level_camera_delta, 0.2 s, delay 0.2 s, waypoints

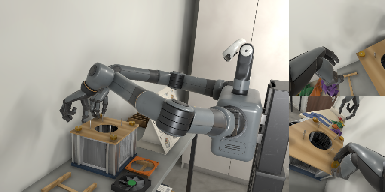R -194 501 1291, 0 100 0, -51 0 -86, 27, tips 17 25 123, 25 67 125, 6 69 124, -13 40 67. L -245 415 1007, 0 100 1, 98 0 -22, 44, tips 17 -17 123, 26 -77 124, 6 -77 125, -13 -40 67. Base. Camera 697, 2 29 96, 100 -6 0

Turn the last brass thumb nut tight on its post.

R499499500500499500495t500499500i499494500m500495500r500500500 L500500500500500500499t500500500i500500500m500501500r500500500
